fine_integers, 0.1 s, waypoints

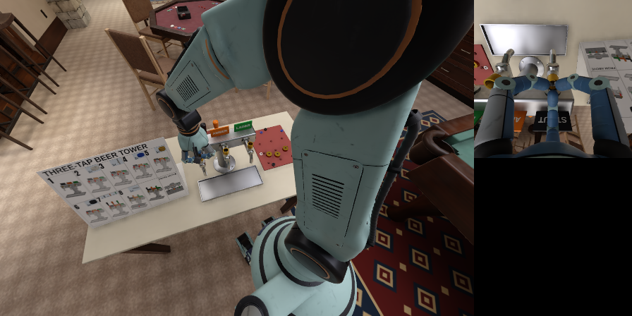R 375 144 244, 0 0 -100, 66 75 0, 12, tips 0 -15 132, 11 7 132, -12 7 132. Base. Camera 33 176 741, 46 -26 -85, -49 -87 0
37492,14380,24413,-11105,-29370,-4,1170,0,-1459,13231,1121,663,13227,-1222,670,13250,0,0,0

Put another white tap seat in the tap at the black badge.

37455,14310,24432,-11105,-29368,-2,2001,0,-1916,13230,1616,933,13238,-1667,938,13259,-1,0,0
